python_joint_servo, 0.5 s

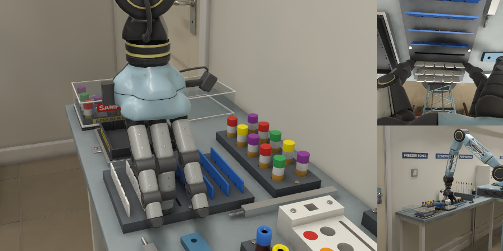R joints -10 44 -12 119 24 19 71, 610 -1 40, 0 -1 -100, -4 -100 1, 120, tips 0 -74 176, 30 125 157, 0 69 178, -30 125 157. Torso joints 592. Camera 439 -536 370, 36 84 -41, 92 -39 1
arm.servo_j([-0.172, 0.769, -0.201, 2.085, 0.421, 0.329, 1.238])
arm.gripper.move(0.120)
arm.move_thumb(0.000, -0.074, 0.176)
arm.move_index(0.030, 0.125, 0.157)
arm.move_middle(0.000, 0.069, 0.178)
arm.move_ring(-0.030, 0.125, 0.157)
torso.move(0.592)

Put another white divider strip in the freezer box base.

arm.servo_j([-0.207, 0.711, -0.239, 2.095, 0.405, 0.383, 1.259])
arm.gripper.move(0.103)
arm.move_thumb(0.000, -0.067, 0.177)
arm.move_index(0.030, 0.111, 0.168)
arm.move_middle(0.000, 0.059, 0.179)
arm.move_ring(-0.030, 0.111, 0.168)
